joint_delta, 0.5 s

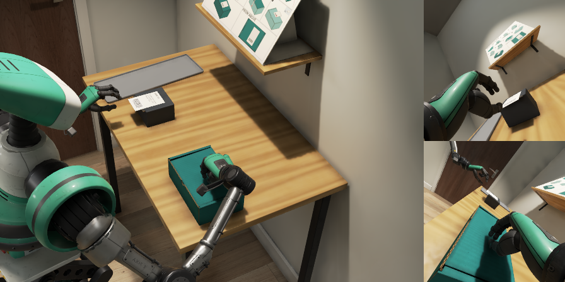R joints 32 38 -16 100 91 -72 -53, 509 -140 96, 11 37 -92, 26 89 38, 4, tips 15 38 123, 23 57 125, 6 57 125, -10 40 66, -21 39 60. L joints 59 93 -96 120 -82 -55 154, 489 337 117, 87 -15 -46, -46 7 -89, 26, tips 15 -26 125, 24 -67 126, 6 -68 126, -10 -40 66, -22 -39 59. Torso joints 227. Base. Camera -250 -992 1255, 50 56 -66, 75 -66 2

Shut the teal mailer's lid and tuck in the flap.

R498495496493498503493509t500490503i500500500m500500500r500501500l500500501 L478434489427488465512501t500501500i500500500m500500500r500500500l500500500 B500500500
